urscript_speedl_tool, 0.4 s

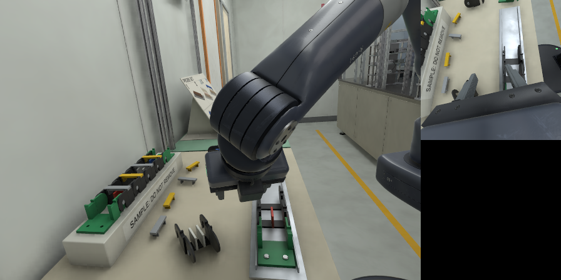R 33 219 386, -2 74 67, 100 -2 6, 66. Base. Camera 1179, -3 30 95, 99 11 0

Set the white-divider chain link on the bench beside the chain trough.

speedl(in_tool([-0.051, -0.149, -0.042, 0.44, 0.01, -0.50]), a=5)
rq_move(87)
set_base([0.000, 0.000, 0.000])
